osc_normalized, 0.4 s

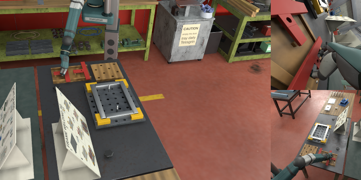R 202 712 11, 36 10 -93, -26 96 0, 12, tips 17 27 106, 18 66 107, 6 43 67. Base. Camera -228 2339 1196, -5 -79 -61, -100 -2 10

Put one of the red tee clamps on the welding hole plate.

[-0.003, -0.001, 0.161, 0.000, 0.000, 0.000, 1.00, 0.000, 0.000, 0.000, 0.000, 0.000, 0.000, 0.000, 0.000, -0.011, 0.000, 0.000, 0.000]
